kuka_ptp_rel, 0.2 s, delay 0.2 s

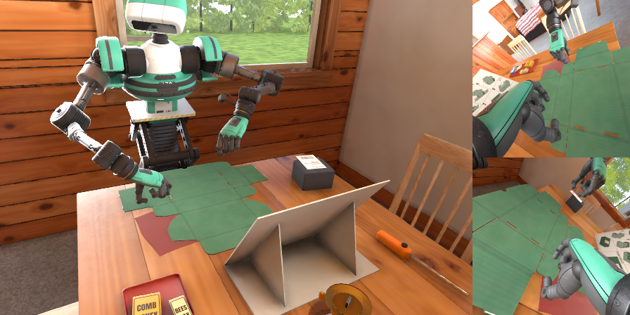R joints 57 35 -45 68 92 -79 -74, 559 -167 36, 1 7 -100, 0 100 7, 25, tips 16 19 110, 16 74 109, 6 43 73, -10 40 65, -21 39 59. L joints 71 52 -66 106 80 -56 -7, 520 100 135, 1 -5 -100, -56 83 -5, 25, tips 16 -19 110, 16 -74 109, 6 -44 73, -10 -40 66, -21 -39 58. Torso joints 222. Base. Camera 1428 -318 607, -80 40 -44, 43 90 4

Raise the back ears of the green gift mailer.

R: PTP_REL {A1 0.01, A2 0.03, A3 0.01, A4 0.07, A5 0.01, A6 -0.01, A7 0.04}
R: GRIP(30.0)
R: SET_thumb({thumb_x -0.5, thumb_y -8.0, thumb_z -0.3})
R: SET_index({index_x -1.1, index_y 7.0, index_z -0.4})
R: SET_middle({middle_x 0.0, middle_y -0.3, middle_z 2.7})
R: SET_ring({ring_x 0.1, ring_y -0.5, ring_z 2.5})
R: SET_little({little_x 0.0, little_y -0.5, little_z 2.3})
L: PTP_REL {A1 -0.79, A2 -1.31, A3 1.24, A4 -8.38, A5 8.50, A6 -7.04, A7 -19.29}
L: GRIP(30.1)
L: SET_thumb({thumb_x -0.5, thumb_y 8.0, thumb_z -0.3})
L: SET_index({index_x -1.1, index_y -7.0, index_z -0.4})
L: SET_middle({middle_x 0.4, middle_y 0.1, middle_z 2.7})
L: SET_ring({ring_x 0.0, ring_y -0.1, ring_z 2.1})
L: SET_little({little_x -0.1, little_y 0.5, little_z 2.0})
